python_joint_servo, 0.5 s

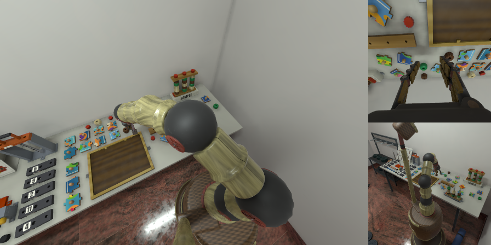R joints -45 1 50 76 -21 32 42, 540 429 137, 39 12 -91, -31 95 -1, 60. Torso joints 89. Base. Head -9 56. Camera 45 184 828, 55 -9 -83, -16 -99 0
arm.servo_j([-0.780, 0.016, 0.881, 1.324, -0.367, 0.566, 0.740])
arm.gripper.move(0.060)
torso.move(0.089)
base.move(0.000, 0.000, 0.000)
head.move(-0.159, 0.977)

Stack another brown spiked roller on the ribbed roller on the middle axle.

arm.servo_j([-0.851, 0.298, 0.805, 1.074, -0.378, 0.616, 0.805])
